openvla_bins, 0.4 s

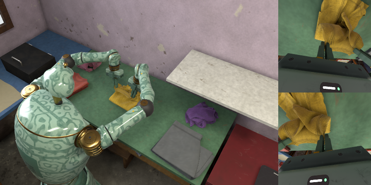R -39 20 1621, -27 73 63, 80 53 -28, 4. L -155 -46 1681, 2 87 49, 85 24 -47, 4. Base. Camera 1296, 0 -69 -72

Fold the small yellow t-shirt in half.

110 129 94 127 127 129 13 111 131 93 126 126 129 13 128 128 128
